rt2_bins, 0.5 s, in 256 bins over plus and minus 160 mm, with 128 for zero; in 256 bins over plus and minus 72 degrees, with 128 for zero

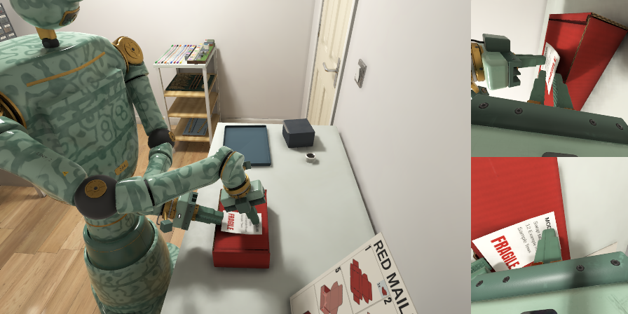R 608 -13 925, 33 10 -94, 89 31 34, 0. L 512 -52 934, 90 30 -31, -30 -10 -95, 14. Base. Camera 767 -532 1552, -30 74 -60, 93 36 -3

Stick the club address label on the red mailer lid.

0 119 125 138 128 128 128 255 109 157 143 125 137 129 160 128 128 128
